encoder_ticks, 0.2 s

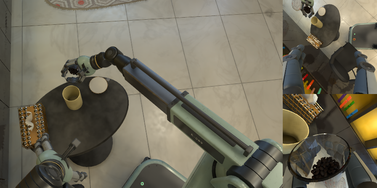R joints 12 70 214 65 -51 -54, 786 -156 855, 63 58 -52, 71 -15 68, 13, tips 0 -33 144, 12 -4 143, -12 -1 143. L joints 1 115 11 15 -103 0, 491 114 1152, 21 -25 -95, -97 5 -23, 126, tips 0 75 145, 12 -74 147, -12 -74 147. Torso joints 688. Camera 337 112 1880, 12 -36 -93, -80 -58 12
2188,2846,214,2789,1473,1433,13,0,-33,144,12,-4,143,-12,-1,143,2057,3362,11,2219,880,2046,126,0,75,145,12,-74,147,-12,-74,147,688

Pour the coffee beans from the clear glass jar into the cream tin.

2164,2868,214,2719,1480,1382,0,0,-22,142,12,-15,137,-12,-12,138,2057,3362,10,2219,880,2046,126,0,75,145,12,-74,147,-12,-74,147,688
